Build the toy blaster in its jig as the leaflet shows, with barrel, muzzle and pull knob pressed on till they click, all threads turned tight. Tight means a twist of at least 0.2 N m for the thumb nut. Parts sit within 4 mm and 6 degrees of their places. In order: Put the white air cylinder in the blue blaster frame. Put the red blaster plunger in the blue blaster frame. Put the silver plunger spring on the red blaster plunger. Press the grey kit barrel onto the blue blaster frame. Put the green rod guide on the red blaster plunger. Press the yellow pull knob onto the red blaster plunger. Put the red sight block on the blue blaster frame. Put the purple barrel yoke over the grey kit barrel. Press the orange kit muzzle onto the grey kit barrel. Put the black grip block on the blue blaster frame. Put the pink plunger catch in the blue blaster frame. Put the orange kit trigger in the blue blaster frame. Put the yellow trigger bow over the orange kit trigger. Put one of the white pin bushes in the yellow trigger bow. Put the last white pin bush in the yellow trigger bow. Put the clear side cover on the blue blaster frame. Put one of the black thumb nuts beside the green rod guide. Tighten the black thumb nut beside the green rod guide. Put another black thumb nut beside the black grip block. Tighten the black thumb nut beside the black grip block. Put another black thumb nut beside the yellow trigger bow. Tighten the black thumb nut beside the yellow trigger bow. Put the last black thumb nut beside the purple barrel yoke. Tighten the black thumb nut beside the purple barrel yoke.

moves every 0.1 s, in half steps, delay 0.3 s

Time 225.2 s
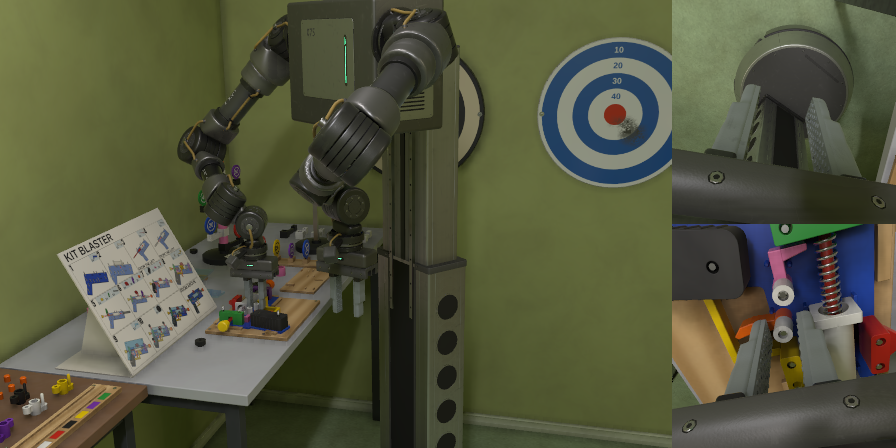C514 R445670704500600500404500530019e410577753 L500636603500600500417500556037e501544544

R500464500
R500454500
R499456502500500500540
R498472512500500500540e485486502
R496484528500500500540e489482522
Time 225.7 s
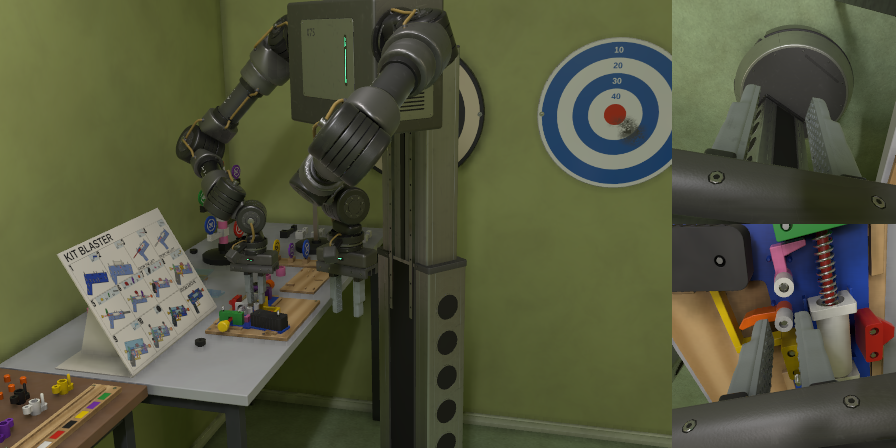C514 R445663704500600500404500530019e408575753 L500636603500600500417500556037e501544544

R489486555500498500540
R482482580500498500540
R470482599500498500536
R456484602500498500500
R437492596500496500500
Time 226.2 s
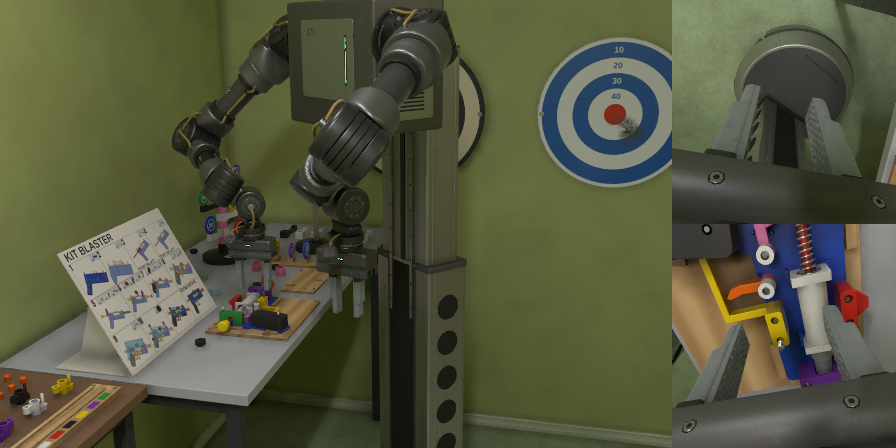C514 R443658714500600500404500529073e406569763 L500636603500600500417500556037e501544544

R421498582500496500500
R406504576500496500500
R401506570500494500500e499438550
R395508570
R395508570500496500500
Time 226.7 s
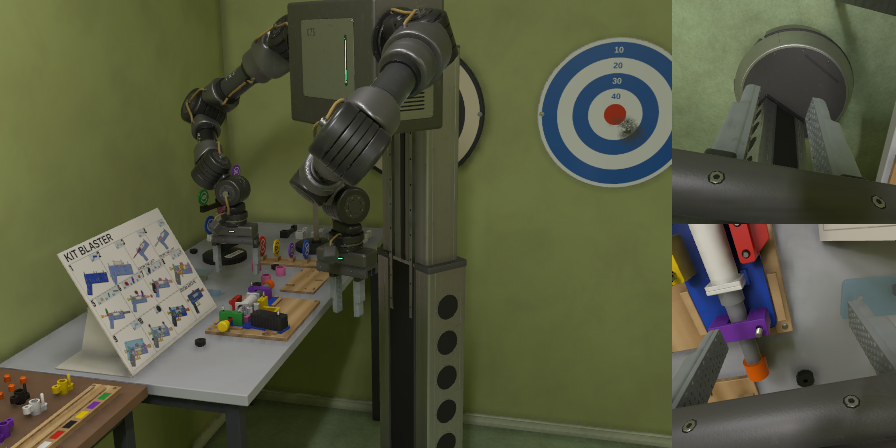C514 R426656737500600500403500526095e408552789 L500636603500600500417500556037e501544544

R397510571500496500500
R400510568500494500500
R405514565
R416518556499496502500
R447530536
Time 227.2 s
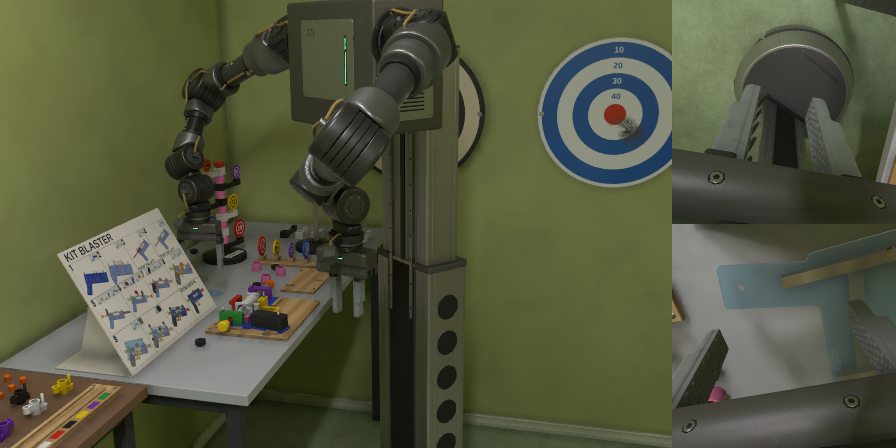C514 R400659755500600500402500522095e408542796 L500636603500600500417500556037e501544544

R479538514
R498528501
hold
hold
hold
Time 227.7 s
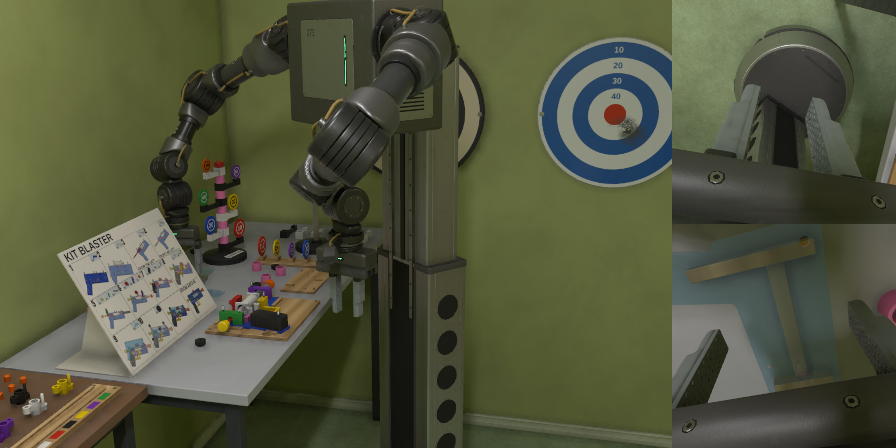C514 R388665763500600499402500520095e408544794 L500636603500600500417500556037e501544544

hold
R500514500
R498528499
R501536498e494524477
R500536500
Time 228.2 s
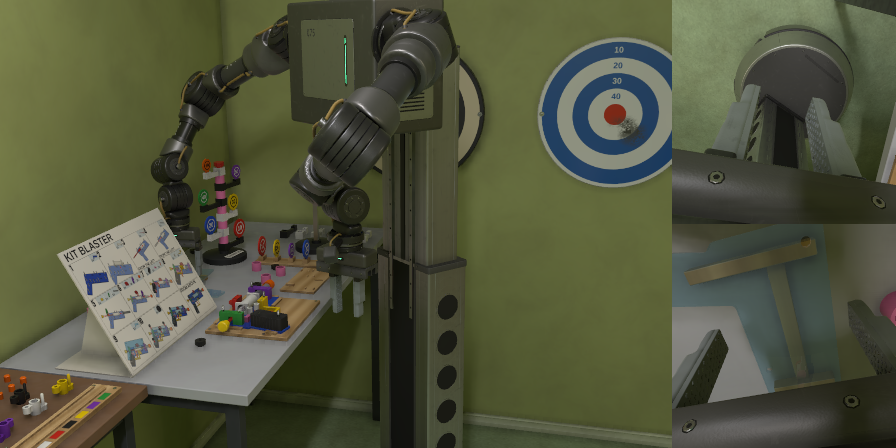C514 R388666763500600500402500520095e408545793 L500636603500600500417500556037e501544544

R501532498500500500500
R502524501
R500512500
hold
R500500500
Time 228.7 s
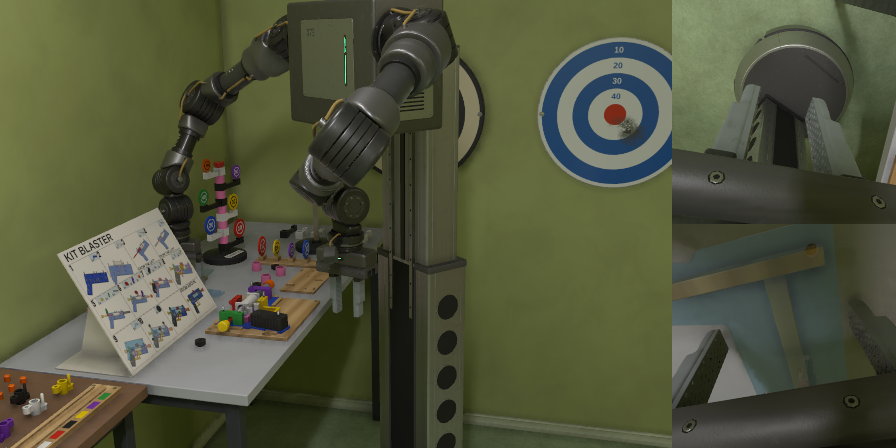C514 R388675763500600500402500520095e407551788 L500636603500600500417500556037e501544544

R500500500500500500486
hold
hold
R500500500500500500495
hold
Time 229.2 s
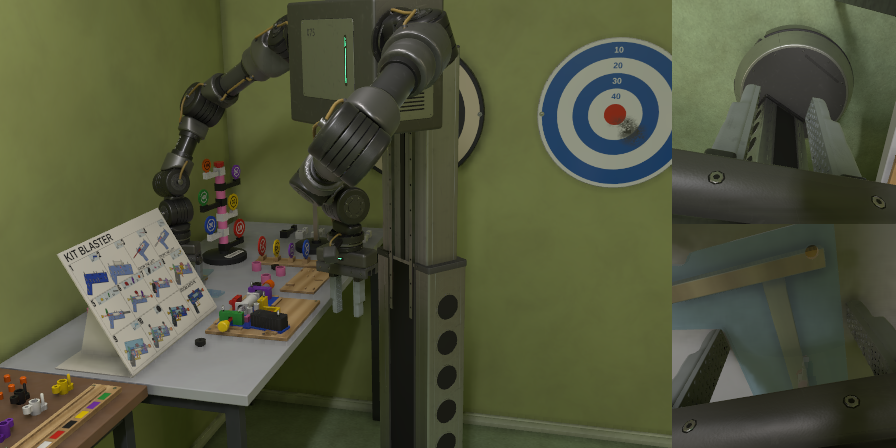C514 R388675763500600500402500520083e407552788 L500636603500600500417500556037e501544544

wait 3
R504466499
R515434498
R548416494500502500500
R585420488
R609422485501504498500
R611430479
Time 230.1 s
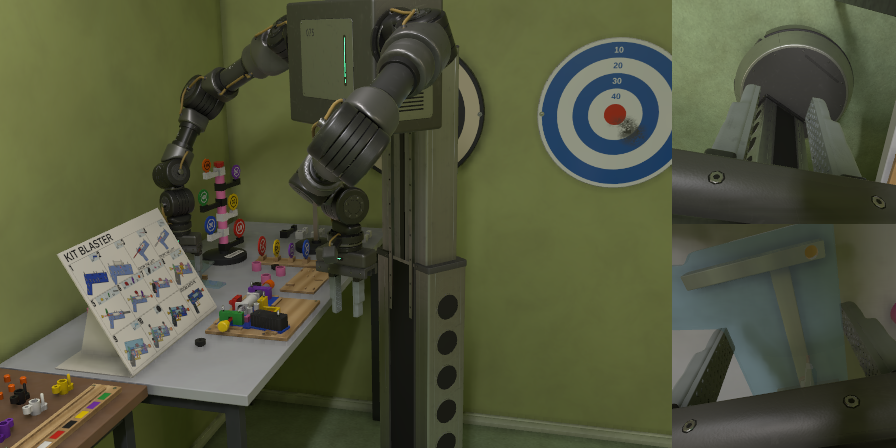C514 R390667763500600500402500520083e407547792 L500636603501600500417500556037e501544544

R605444465501504498500
R590458450
R574478428498504499500e486530471
R562494412e473552446
R548512391501504498500
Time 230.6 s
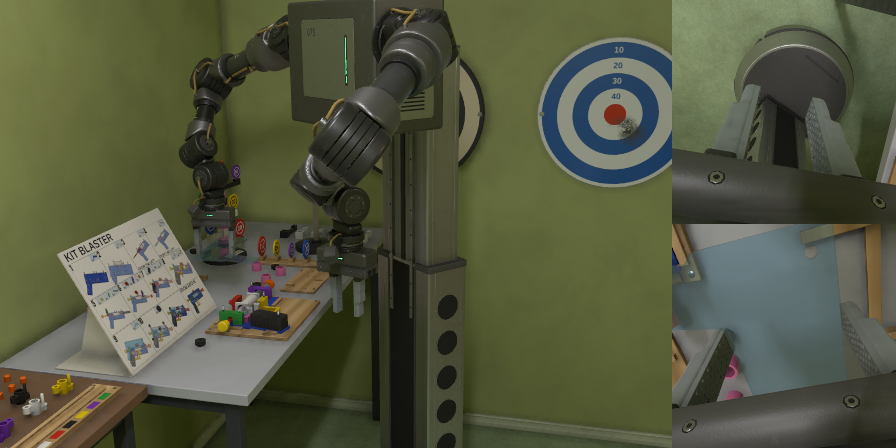C514 R418649755500600500403500523083e412537802 L500636603500600500417500556037e501544544

R537524379
R530530369500504500500
R530530369500504500500
R531530371500504500500
R530532382e492562362
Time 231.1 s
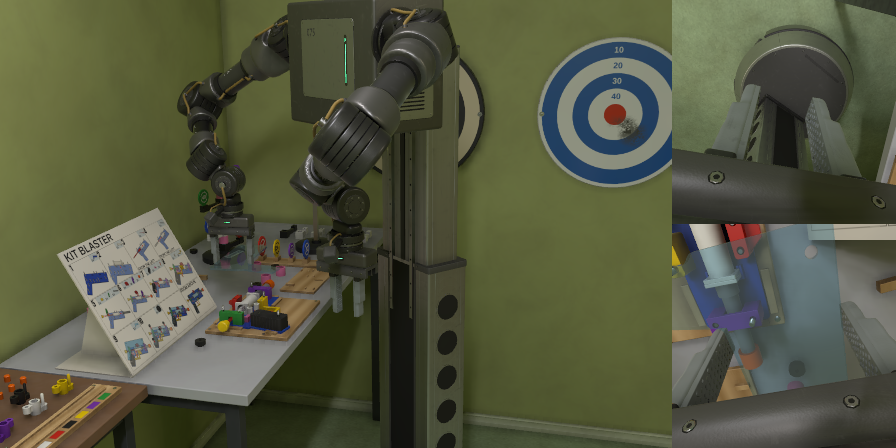C514 R429651731500600500403500526083e406551787 L500636603500600500417500556037e501544544

R523538417500502500500
R512542455
R505530489
R500510500
hold
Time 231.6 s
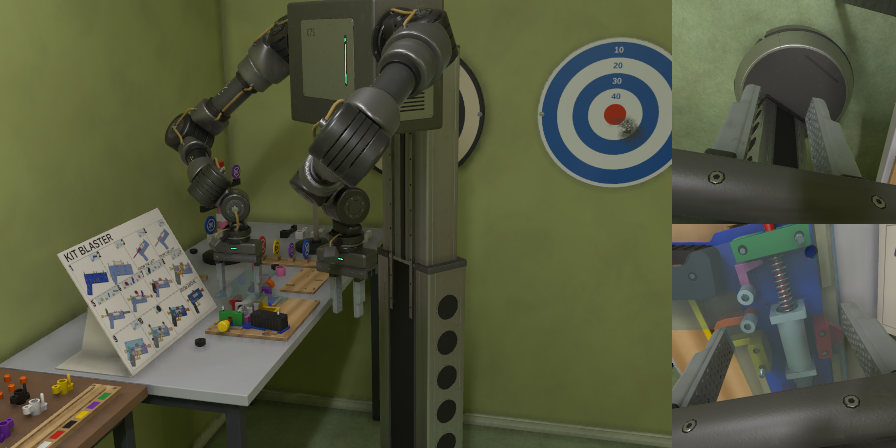C514 R436660703500600500404500529083e402569754 L500636603500600500417500556037e501544545

hold
R502504499502502499500
R502510499
R500516500500502500500
R499518502
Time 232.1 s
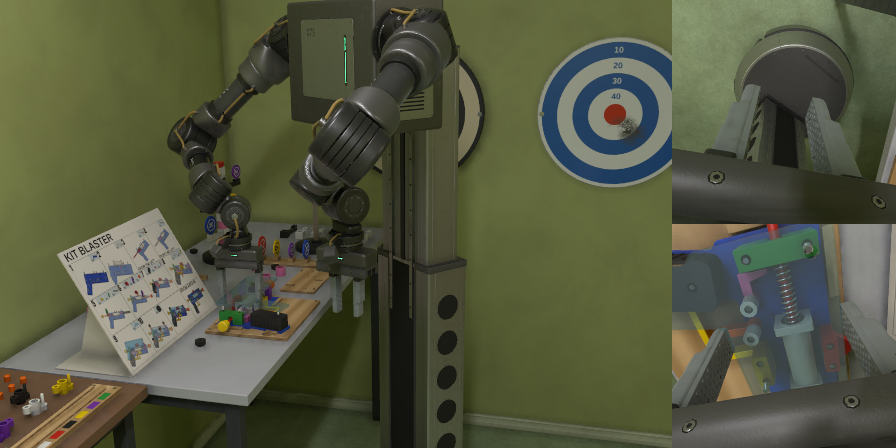C514 R436663703500600500404500529083e404571753 L500636603500600500417500556037e501544544

R499518502
R500514500
R500508500
hold
hold
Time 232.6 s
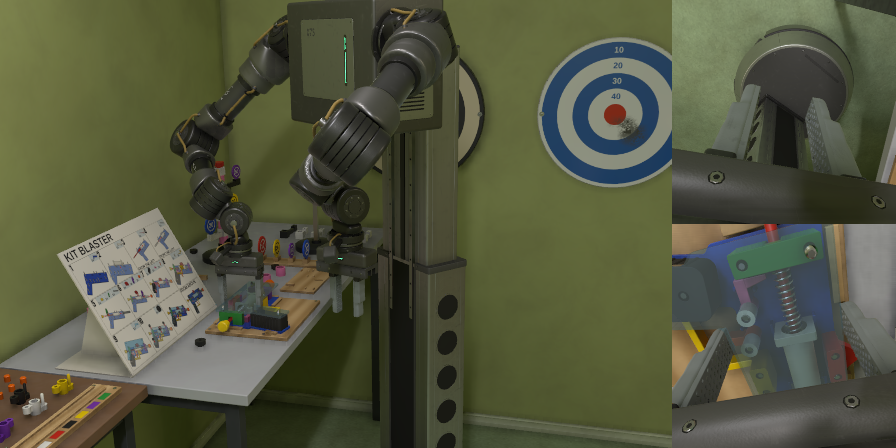C514 R436667703500600500405500530083e406573753 L500636603500600500417500556037e501544544

hold
R502502501501500498510
R502502501500500500506
hold
R500500500
hold
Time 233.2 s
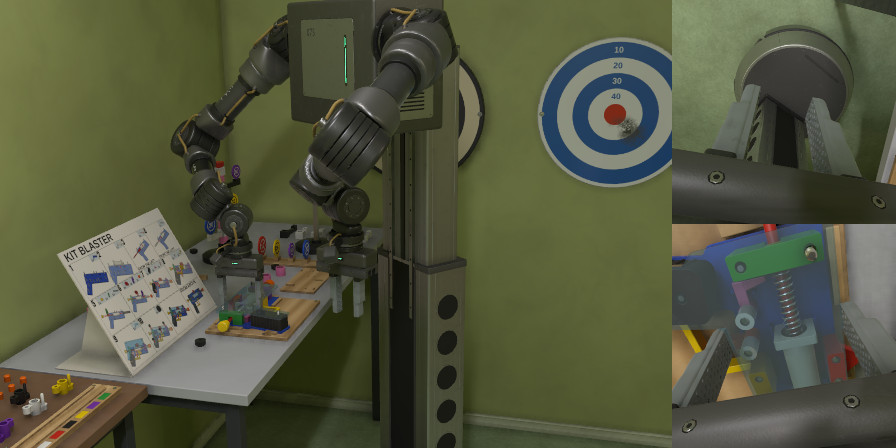C514 R436668703500600500405500530090e406573753 L500636603500600500417500556037e501544544

R500488500
R500474500
R500464500
R498462499500500500460
R495472490500500500460
R491486476502500499460
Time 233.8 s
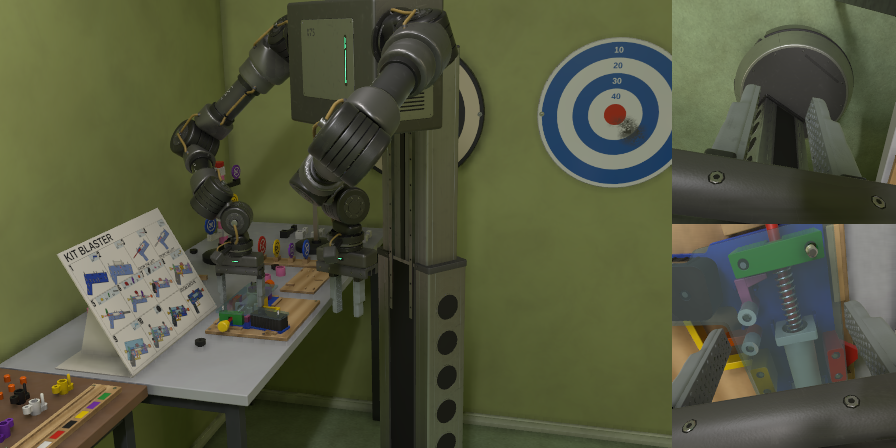C514 R436666703500600500405500530089e405572753 L500636603500600500417500556037e501544544

R484494451502500499460
R471494422500500500460
R465500403500500500460
R461512394500500500460e496498405
R469528409
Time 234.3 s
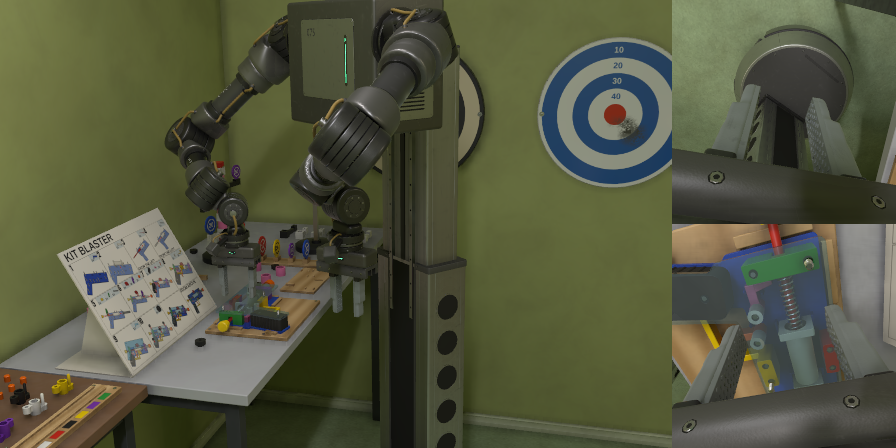C514 R434660696500600500405500530048e402571744 L500636603500600500417500556037e501544544

R476540434
R487540467
R495532488
R501528502
R502532507
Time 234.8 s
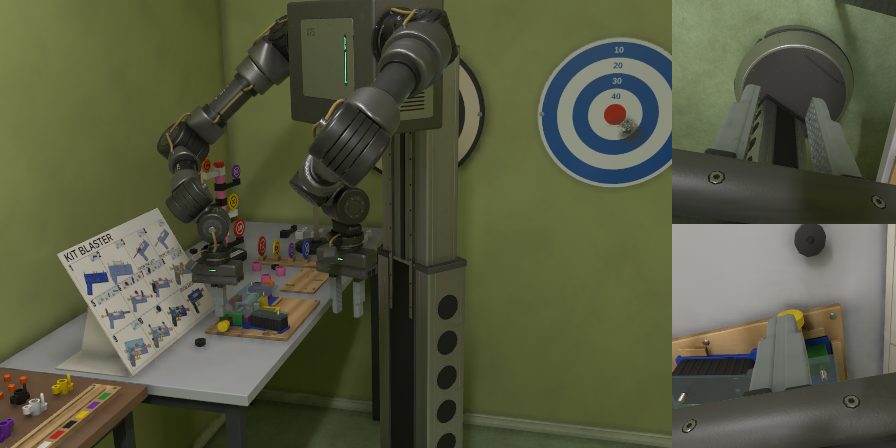C514 R426664675501600501405500530000e403572728 L500636603500600500417500556037e501544544

R501526509
R501512509
R503502509
R503500509
hold
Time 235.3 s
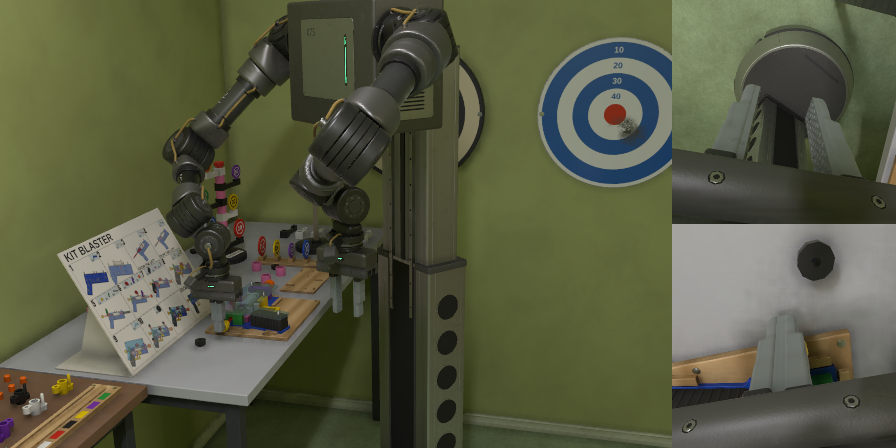C514 R426673675501600500405500530000e406575727 L500636603500600500417500556037e501544544

R501500502
hold
hold
R499494496
R497484491499498502500
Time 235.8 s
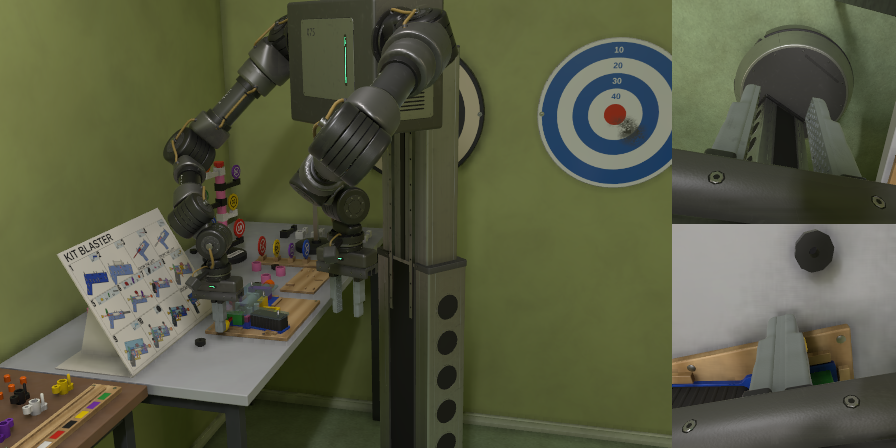C514 R426673676500600500405500530000e406575728 L500636603500600500417500556037e501544544

R497458489
R498438493
R497442497
R495460496502498501536e482480490
R485480489502488499500e484480483
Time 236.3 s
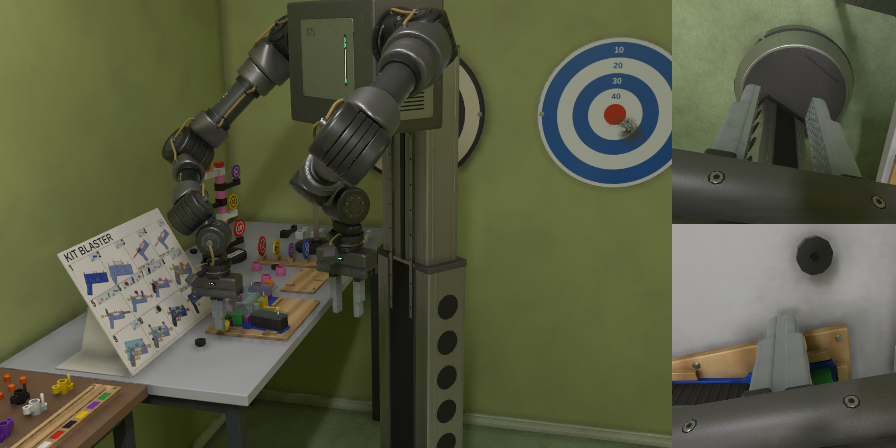C514 R426667674500600500404500529000e404573728 L500636603500600500417500556037e501544544

R469492478501476498500e484478478
R454506471500464500500
R451516468500462500500
R467526479500474500500
R486530492
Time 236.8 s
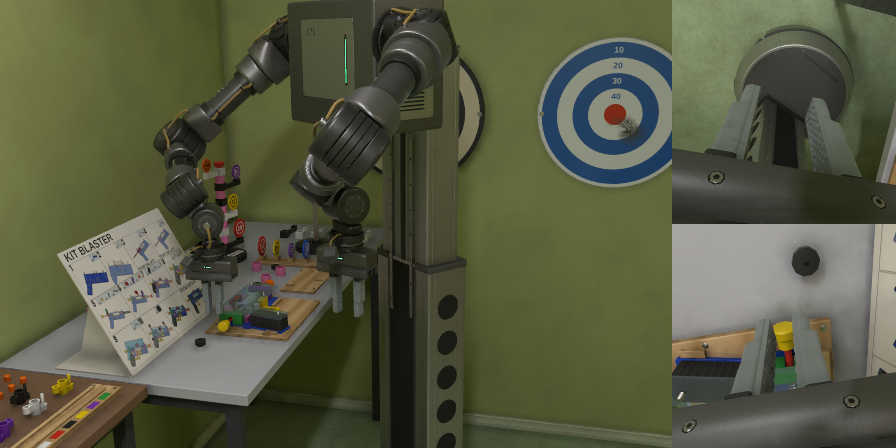C514 R423660672500600500402500521022e401569725 L500636603500600500417500556037e501544544

R498522499
hold
hold
hold
R498514499500496500500
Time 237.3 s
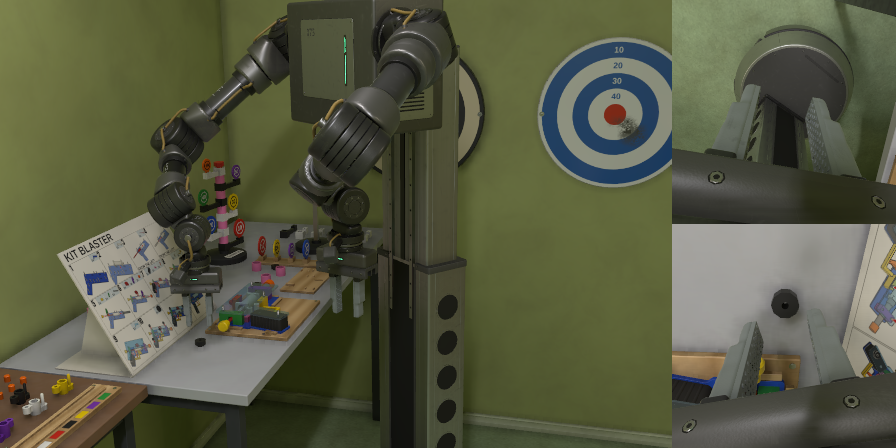C514 R416666668500600500400500502036e401568720 L500636603500600500417500556037e501544544

R498530499500490500500
R498542499
R498542499
R500538500
R502530501
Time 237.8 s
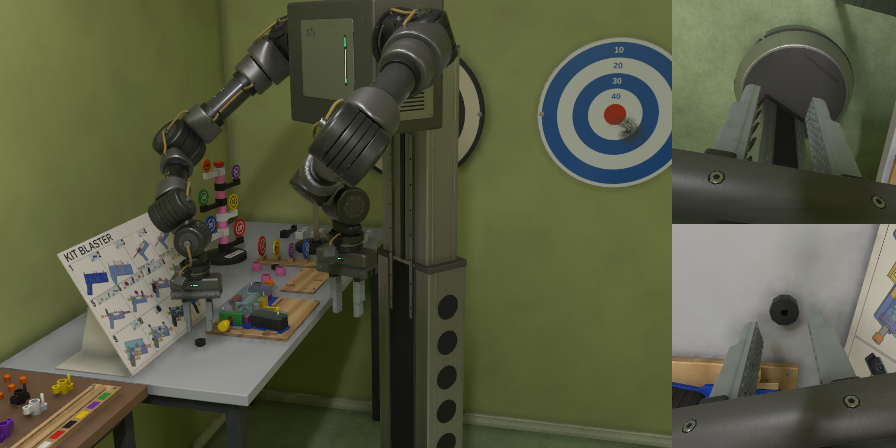C514 R415671667500600500400500498036e403570719 L500636603500600500417500556037e501544544

R500516500
R500506500
hold
R502500501500500500481
hold
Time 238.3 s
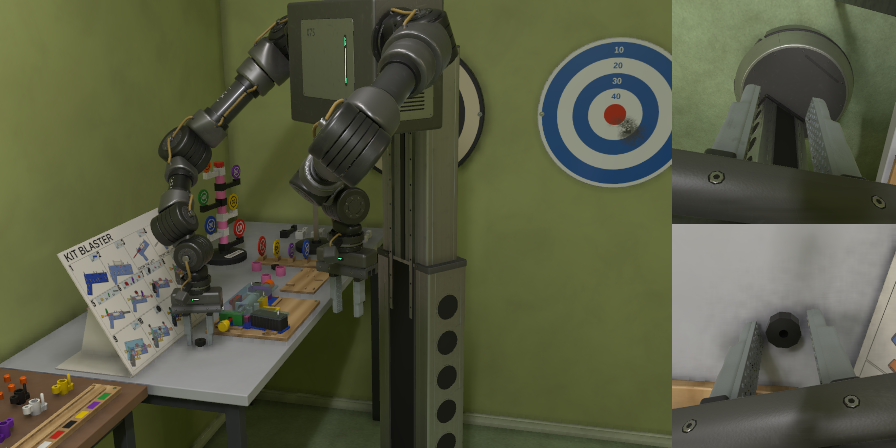C514 R415677667500600500400500498036e406573718 L500636603500600500417500556037e501544544

R500500500
hold
hold
hold
R500466500500496500490
R500436500500486500500
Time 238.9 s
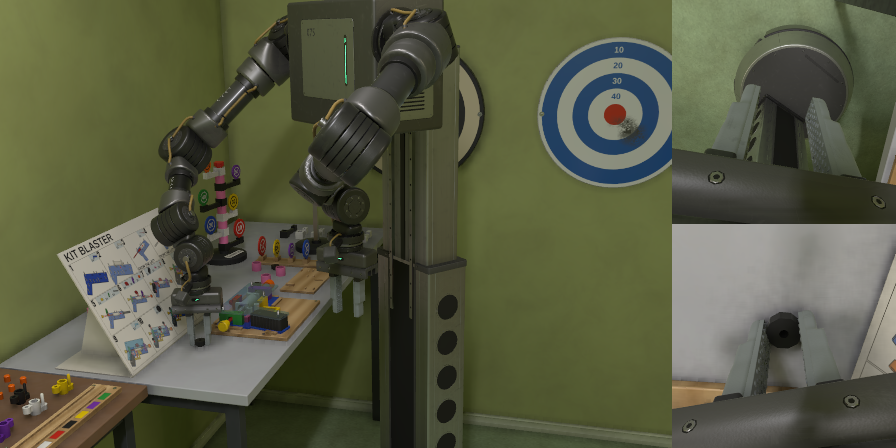C514 R416677667500600500400500498023e406573718 L500636603500600500417500556037e501544544

R498432499500460500500e463458503
R500448500500432500500e465454491
R501458502500416500500
R501464504500410500500
R503470509501408498500
R505474516500408500500
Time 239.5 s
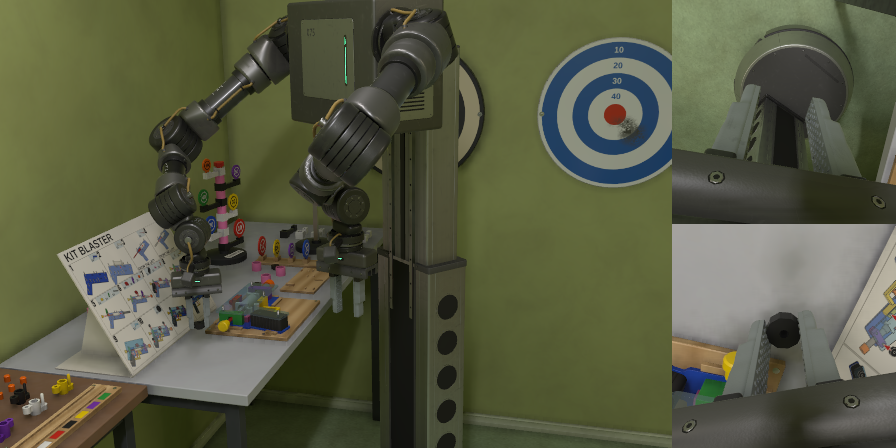C514 R416664667499600500406499465023e398563718 L500636603500600500417500556037e501544544

R510480522500410500500
R512486529500410500500e483470501
R513490531502410501500e483470501
R513492533500410500500e484474504
R514494536500410500500
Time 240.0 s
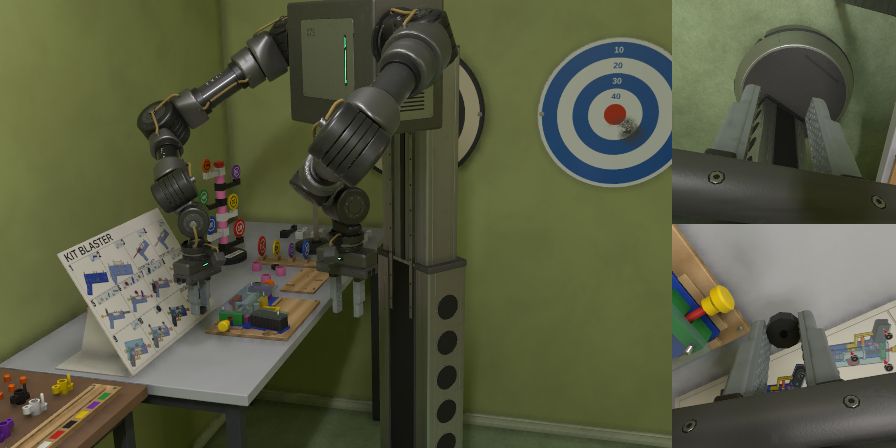C514 R417658670500600499453499412023e393557718 L500636603500600500417500556037e501544544

R514494536500408500500
R514492536500408500500
R515494534501410498500
R514494536500410500500e493490517
R514494536500410500500e495494522
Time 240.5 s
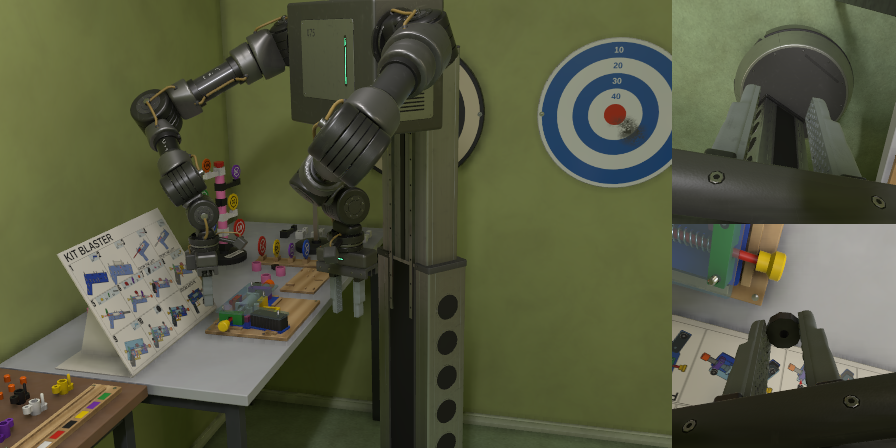C514 R421656680500600500539500408023e389549720 L500636603500600500417500556037e501544544

R514494536500410500500e498504533
R515494534500410500500e499504531
R513502531500420500500e499506525
R509508524500436500500e503512526
R506508514500462500500e506516523
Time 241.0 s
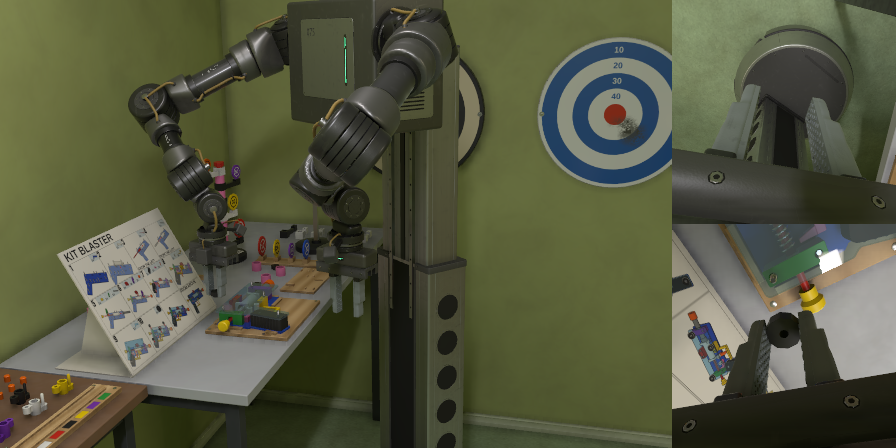C514 R424654689500600500593500464023e388548726 L500636603500600500417500556037e501544544

hold
hold
hold
R500510500
R500520500
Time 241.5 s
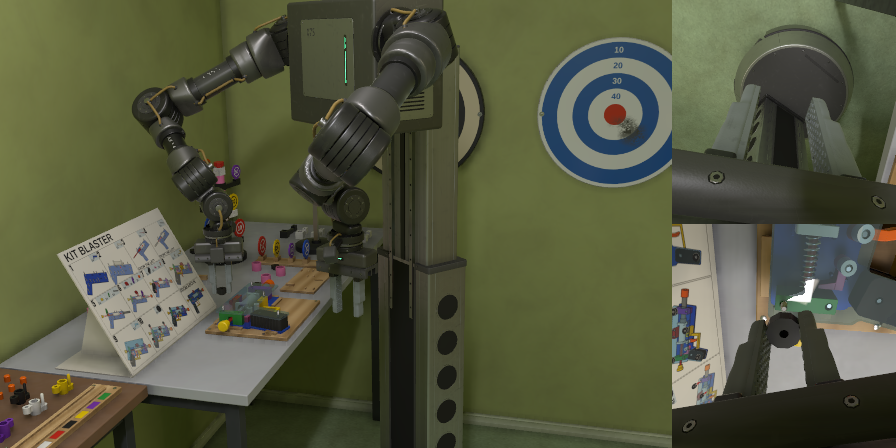C514 R426655693500600500600500502023e388550730 L500636603500600500417500556037e501544544

R502528501
R500532500500500500500
R500530500
R500522500
R502514501
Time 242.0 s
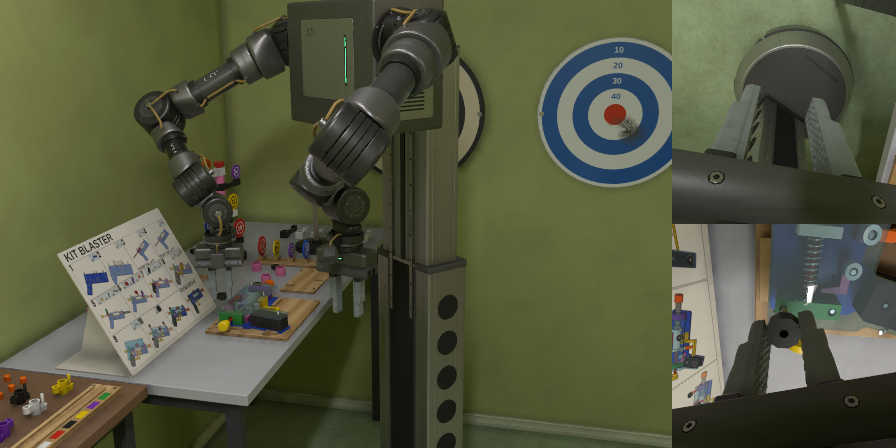C514 R426659693500600500600500502023e390553730 L500636603500600500417500556037e501544544

R500508500500508500500
R500504500500546500500
R500502500500592500500
R500502500500618500500
R500502500500622500500
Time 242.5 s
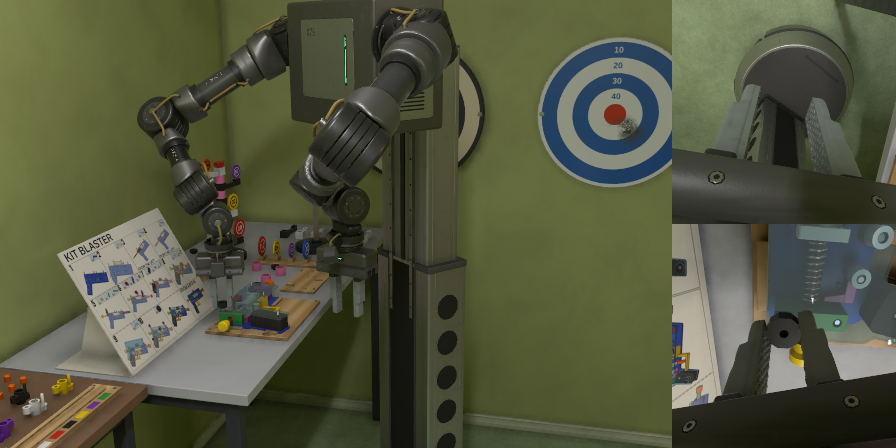C514 R426664693500600500600500497023e391556730 L500636603500600500417500556037e501544544

R500502500500624500500e515524526
R500502500500626500500
R500502500500624500500
R500504500500622500500
R500504500500624500500
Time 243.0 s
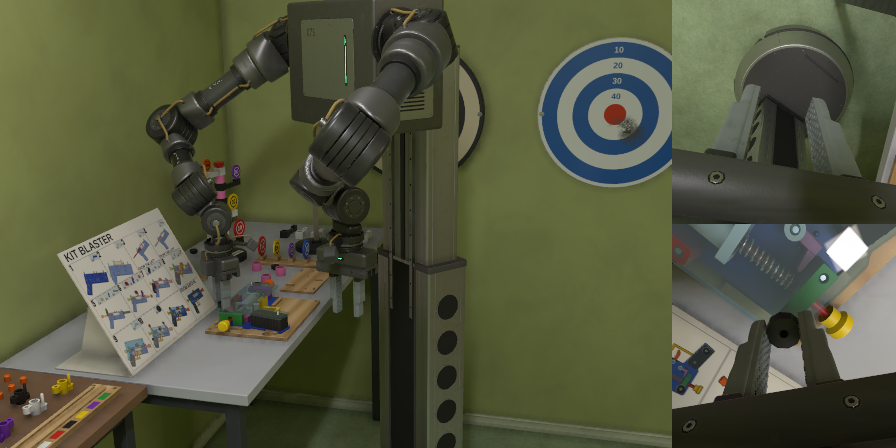C514 R426664693500600500550500413023e395562737 L500636603500600500417500556037e501544544

R500504500500626500500e521522521
R500504500500624500500
R500504500500622500500
R500504500500624500500
R500504500500624500500e523524515
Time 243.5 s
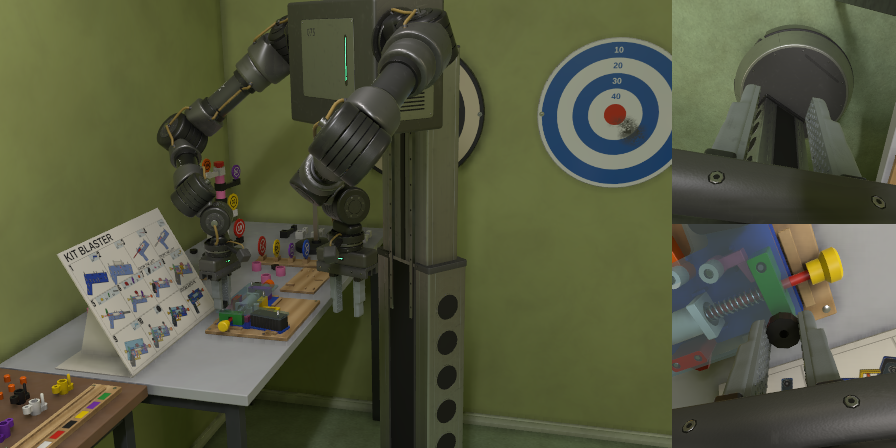C514 R426664693500600500439500421023e401569744 L500636603500600500417500556037e501544544

R500504500500624500500
R500504500500624500500
R500504500500624500500
R500504500500622500500e524520511
R500504500500622500500
